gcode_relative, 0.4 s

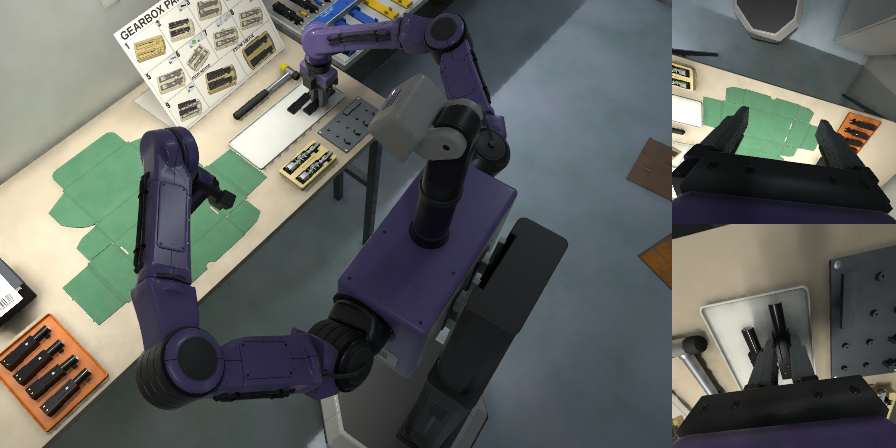R 575 -393 21, 0 0 -100, -99 11 0, 21. L 427 189 309, 0 0 -100, 0 100 0, 94. Base. Camera -108 499 1260, 29 -41 -86, -82 -57 0

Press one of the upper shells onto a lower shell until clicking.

T1 G91 G1 X-29.6 Y72.5 Z19.7 A0.0 B0.0 C0.0 S0.3
